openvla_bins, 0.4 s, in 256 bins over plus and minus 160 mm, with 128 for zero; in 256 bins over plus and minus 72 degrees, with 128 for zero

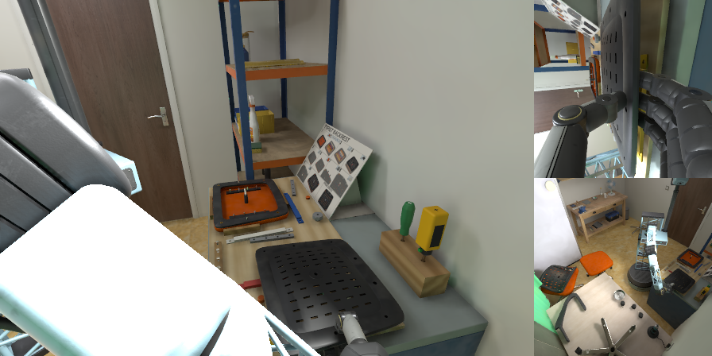R 151 305 533, -2 -6 100, 8 99 6, 4, tips 0 -6 173, 30 21 177, 0 21 177, -30 21 177. Base. Camera 588, -5 -90 -43

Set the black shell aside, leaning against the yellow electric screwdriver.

124 72 109 110 131 125 0 128 128 128 128 128 128 128 128 128 128 128 128 128 128 128
